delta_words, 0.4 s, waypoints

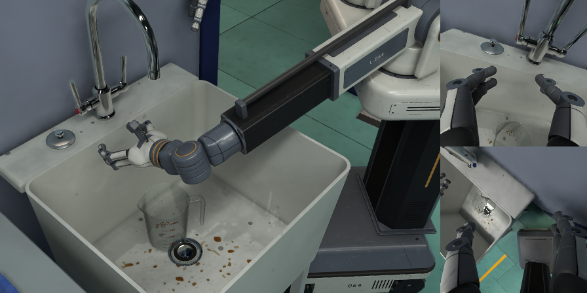R -39 679 1235, -29 92 -27, -3 28 96, 126, tips 0 -75 146, 12 74 147, -12 74 147. L -200 798 890, -70 35 63, 59 -22 78, 65, tips 0 46 146, 12 -36 147, -12 -37 147. Camera 1140, 2 67 74, 100 -4 0

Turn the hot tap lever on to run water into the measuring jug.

R right 0 tipaway 0 L left 30 up 63 away 13 tipaway 3 cw 5 tipleft 17 close 26t500483500i500511500m500511500
